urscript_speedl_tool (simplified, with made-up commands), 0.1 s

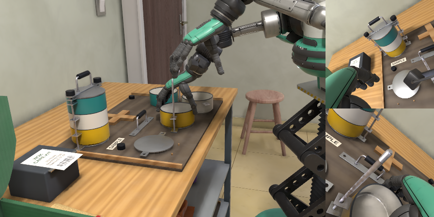R 28 364 1029, 0 100 -1, -93 0 37, 96, tips 16 -15 121, 21 110 121, 4 108 125, -12 103 122, -28 102 104. L 81 196 848, 0 100 -1, 100 0 -1, 96, tips 15 12 123, 21 -106 124, 4 -106 125, -13 -107 122, -28 -104 102. Base. Camera 1241, -2 33 94, 100 5 0

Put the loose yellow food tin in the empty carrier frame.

right: speedl(in_tool([0.000, 0.004, 0.003, -0.01, 0.02, 0.46]), a=5)
right: rq_move(5)
right: set_thumb([0.000, 0.000, 0.000])
right: set_index([0.000, 0.000, 0.000])
right: set_middle([0.000, 0.000, 0.000])
right: set_ring([0.000, 0.000, 0.000])
right: set_little([0.000, 0.000, 0.000])
left: speedl(in_tool([0.000, 0.000, 0.000, 0.00, 0.00, 0.00]), a=5)
left: rq_move(0)
left: set_thumb([0.000, 0.000, 0.000])
left: set_index([0.000, 0.000, 0.000])
left: set_middle([0.000, 0.000, 0.000])
left: set_ring([0.000, 0.000, 0.000])
left: set_little([0.000, 0.000, 0.000])
set_base([0.000, 0.000, 0.00])
